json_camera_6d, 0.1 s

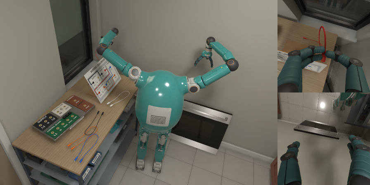R 580 -246 1994, -7 76 64, -99 -13 5, 126, tips 0 -75 146, 12 74 147, -12 74 147. L -341 -405 2141, -53 60 60, 15 -63 76, 3, tips 0 12 130, 12 -5 130, -12 -10 132. Base. Camera 1386, 7 -76 -64
{"right": {"position": [0.580, -0.246, 1.994], "rotation": [-0.121, 0.634, -0.763, -0.991, -0.128, 0.050], "gripper": 0.126, "thumb": [0.000, -0.075, 0.146], "index": [0.012, 0.074, 0.147], "middle": [-0.012, 0.074, 0.147]}, "left": {"position": [-0.341, -0.405, 2.141], "rotation": [-0.834, -0.494, -0.247, 0.148, -0.631, 0.762], "gripper": 0.003, "thumb": [0.000, 0.012, 0.130], "index": [0.012, -0.005, 0.130], "middle": [-0.012, -0.010, 0.132]}, "base": [0.000, 0.000, 0.000]}

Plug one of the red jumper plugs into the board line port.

{"right": {"position": [0.580, -0.246, 1.994], "rotation": [-0.121, 0.635, -0.763, -0.991, -0.127, 0.051], "gripper": 0.126, "thumb": [0.000, -0.075, 0.146], "index": [0.012, 0.074, 0.147], "middle": [-0.012, 0.074, 0.147]}, "left": {"position": [-0.383, -0.378, 2.110], "rotation": [-0.810, -0.504, -0.300, 0.114, -0.638, 0.762], "gripper": 0.000, "thumb": [0.000, -0.002, 0.121], "index": [0.012, 0.005, 0.124], "middle": [-0.012, 0.004, 0.124]}, "base": [0.000, 0.000, 0.000]}
